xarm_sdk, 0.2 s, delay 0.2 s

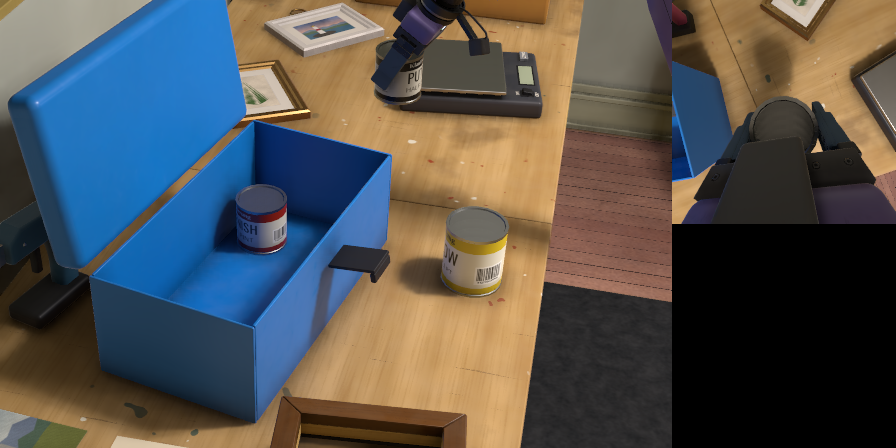R 572 -234 1084, 46 -12 -88, -24 -97 0, 76. Camera 318 1290 1864, 18 -80 -57, -97 -23 2
arm.set_servo_cartesian([572.2, -233.8, 1083.9, 179.8, -28.6, -13.5])
arm.set_gripper_position(691)

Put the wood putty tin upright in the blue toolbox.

arm.set_servo_cartesian([593.2, -136.7, 1118.9, 180.2, -29.0, 4.1])
arm.set_gripper_position(599)
